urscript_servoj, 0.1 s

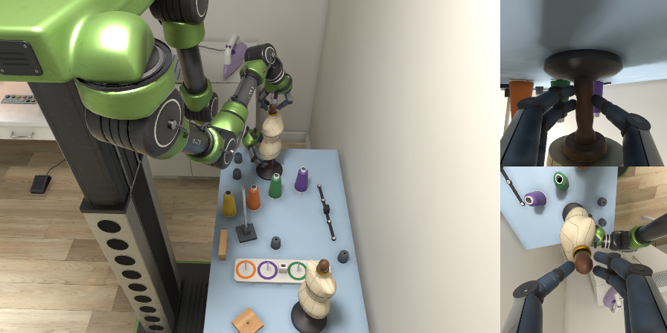R joints -70 34 74 -28 -85 -105, 331 376 1119, -9 25 -96, -99 5 11, 26, tips 0 -22 144, 12 23 147, -12 20 146. L joints 78 2 43 82 -75 114, 324 380 830, 59 -67 -45, 78 62 11, 19, tips 0 19 145, 12 -19 145, -12 -15 146. Torso joints 823. Base. Camera 281 -705 1977, -2 68 -74, 100 3 0
servoj([-1.2169, 0.5906, 1.2894, -0.4972, -1.4852, -1.8299]) # right
rq_move(202) # right
set_thumb([0.000, -0.022, 0.144]) # right
set_index([0.012, 0.023, 0.147]) # right
set_middle([-0.012, 0.020, 0.146]) # right
servoj([1.3614, 0.0402, 0.7477, 1.4341, -1.3129, 1.9837]) # left
rq_move(217) # left
set_thumb([0.000, 0.019, 0.145]) # left
set_index([0.012, -0.019, 0.145]) # left
set_middle([-0.012, -0.015, 0.146]) # left
set_torso([0.823])
set_base([0.000, 0.000, 0.0000])

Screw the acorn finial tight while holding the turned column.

servoj([-1.1328, 0.5830, 1.3005, -0.1244, -1.2542, -2.5099]) # right
rq_move(213) # right
set_thumb([0.000, -0.020, 0.146]) # right
set_index([0.012, 0.017, 0.147]) # right
set_middle([-0.012, 0.017, 0.147]) # right
servoj([1.3631, 0.0401, 0.7469, 1.4353, -1.3156, 1.9809]) # left
rq_move(247) # left
set_thumb([0.000, -0.006, 0.133]) # left
set_index([0.012, 0.003, 0.136]) # left
set_middle([-0.012, 0.002, 0.138]) # left
set_base([0.000, 0.000, -0.0003])
